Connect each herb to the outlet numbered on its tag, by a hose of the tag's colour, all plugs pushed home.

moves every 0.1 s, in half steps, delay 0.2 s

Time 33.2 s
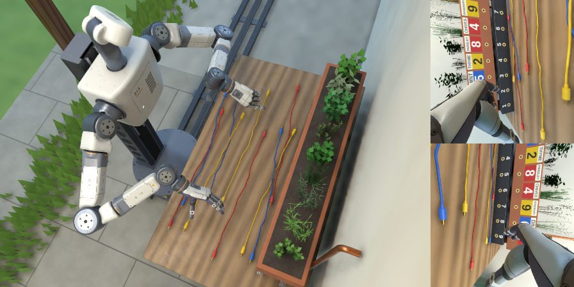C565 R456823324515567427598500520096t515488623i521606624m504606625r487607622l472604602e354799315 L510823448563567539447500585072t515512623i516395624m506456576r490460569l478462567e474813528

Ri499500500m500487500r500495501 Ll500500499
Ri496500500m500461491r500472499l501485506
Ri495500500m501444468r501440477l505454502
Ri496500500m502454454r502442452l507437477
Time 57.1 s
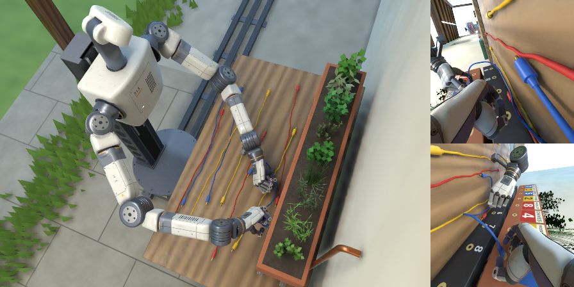C565 R513825311566570474538500593016t517525606i518569608m506544572r490541563l478540556e397797320 L525848353577547456550500587000t517460606i519449607m507456569r490459561l478460555e475816472

R492492503r500500502l501500502 Li500501499
R478476510
R467464513
R463462515l500499501
R471470512
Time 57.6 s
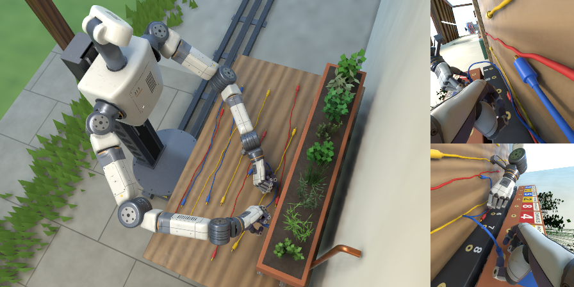C565 R511823312566570474538500593016t517526606i517568608m506544574r490540566l479540559e394796319 L525848353577547456550500587000t517461606i519449607m507456569r490459561l478460555e475816472

R486486506
hold
hold
hold
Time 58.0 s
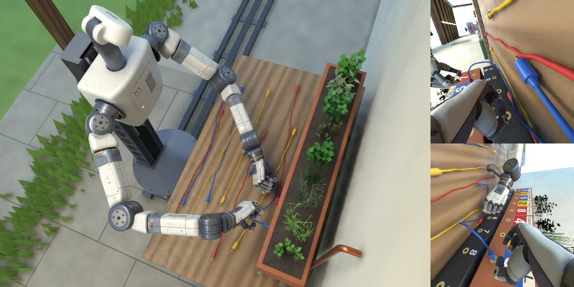C565 R505817314566570473538500593016t517526606i517568608m506544574r490540566l479539560e388795316 L525848354577547456550500587000t517461606i519449607m507456569r490459561l478460555e475816472

Rt500499501i500501502m500500501
Rt501495508i499508510m499500510
Rt501482517i501521517m498510531
Rt501471516i502528514m499538546 Li500502500
Rt500469508i505527505m500554539 Lt500497500
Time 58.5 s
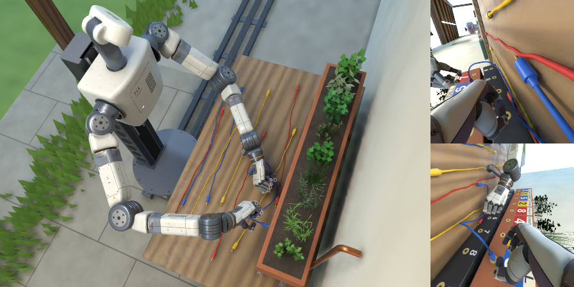C565 R505817314566570474538499593021t518522611i517574615m506543581r490540566l479539560e388795316 L525848354577547456550500587000t517461606i519449607m507456569r490459561l478460555e475816472

Rt498481501i506515500m502545520
Rt497491499i505506499m502528503 Lt501497499
Rm501514499
Lt501498499
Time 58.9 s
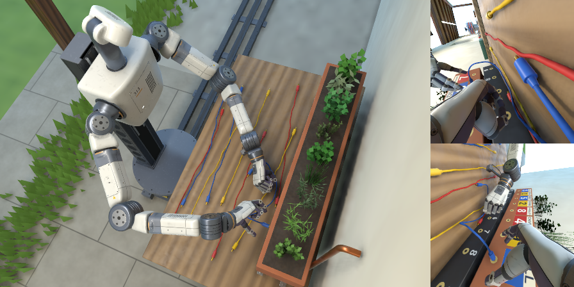C565 R505817314566570474538500593096t517490624i522605624m506596627r490540566l479539560e388795316 L525848354577547456550500587000t517460606i519449608m507457568r490459561l478460555e475816472

hold
Rt500510501i500494501m500495500
R500500500494498497500t500516502i500488501m500488500
R500500500488498495500t500515501i500489500
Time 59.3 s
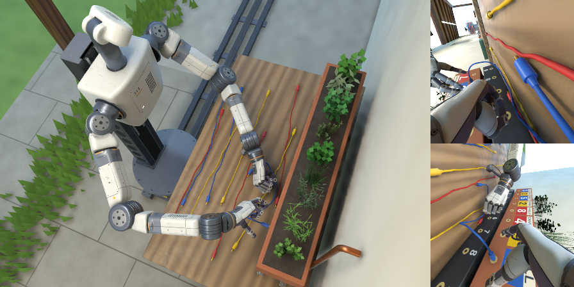C565 R505817314566570474538500593096t515488623i524605625m506606626r490540566l479539560e388795316 L525848353577547456550500587000t518460606i519449608m507457568r490459561l478460555e475816472

R497502500483496492500t500511500m500489500 Lt500499499
R497502500480496493500t500510500i500493499m500489500
R497502503478496491500t500513500i500489500m500488500
R499500501480496490500t500512500i500488500m500488500
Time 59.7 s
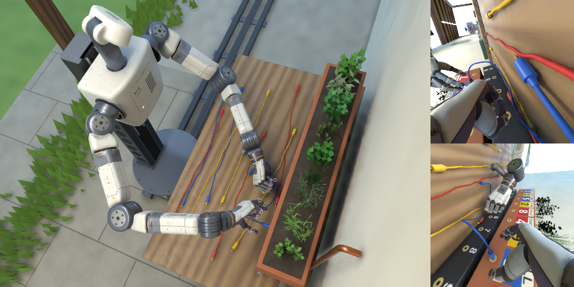C565 R505817314569565469536507593070t515507625i524592625m506592626r490540566l479539560e386795316 L525848353577547456550500587000t517461606i519449608m507457568r490459561l478460555e475816472

R499502501480496490500t500510500i500488500m500488500
R499502501478496491500t500509500i500488500m500487500
R499502501478494491500t500501500i500495500m500495500
R497502500478494491500t500506499i500497500m500496499r500500499l500500499
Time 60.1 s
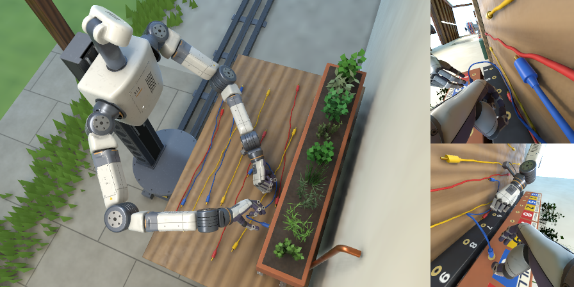C565 R505817314574556462534517592044t515519625i524578625m506578626r490540566l479539560e384796315 L525848354577547456550500587000t517461606i519449608m507457568r490459561l478460555e475816472

R497504500478496491500t500503500i500495500m500496500l501500500
R499502501478496491500t500507498i499495499m500495498l500500499
R499502501478496491500t500501500i500496500m500497500l500500501
R497502500478496491500t500507498i500497499m500497499l500501500
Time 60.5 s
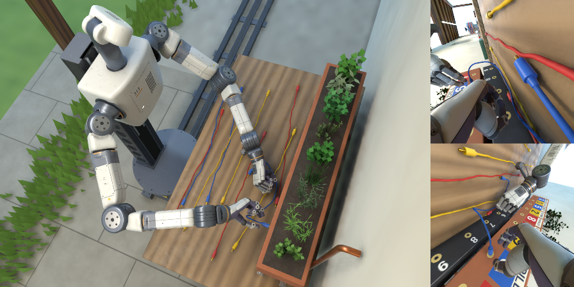C565 R505817314579544456532531589029t515526624i524569626m506569625r490540566l479539559e381796315 L525848353577547456550500587000t517461606i519449608m507457568r490459561l478460555e475816472

R497504500480496490500t500497501i500501501m500501501r500500501l500500501
R497504500480496490500t500506499i500497499m500497499r500500499l500500499
R499502501478494491500t500497501i500501500m500501501r500500501l501500500
R499502501478494491500
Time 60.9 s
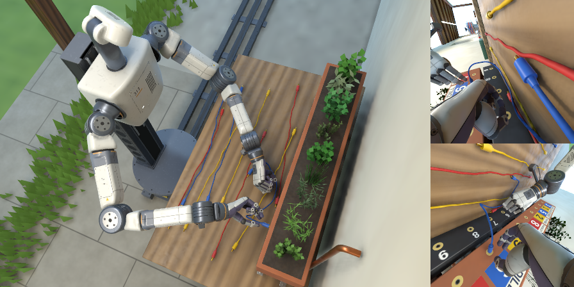C565 R505817314583531453532542585024t515529624i524567625m506567625r490540566l478539560e378797314 L525848354577547456550500587000t517461606i519449608m507457568r490459561l478460555e475816472

R500506500481496491500r500500501
R499508499483498492500t500498500
R501512499
R504520498
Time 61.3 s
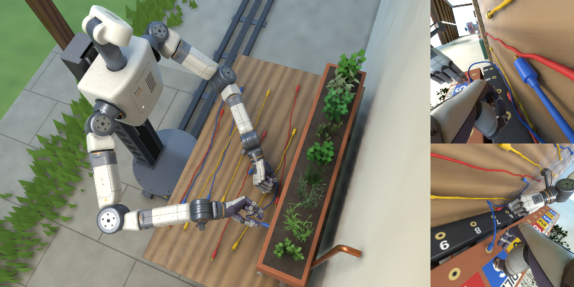C565 R505817314586520452532551579025t515527624i524567625m506567625r490540566l479539559e376798314 L525848354577547456550500587000t517461606i519449608m507457568r490459561l478460555e475816472

R505524497500500500500
R505524497
R504520498
R504518498
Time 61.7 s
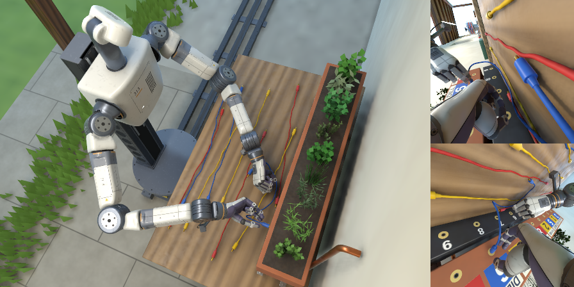C565 R505821313586516452533554577026t515527624i524567625m506567626r490540566l479539559e376800315 L525848354577547456550500587000t517461606i519449608m507457568r490459561l478460555e475816472

R503512500
hold
hold
Rt500504500i500496500m500494499
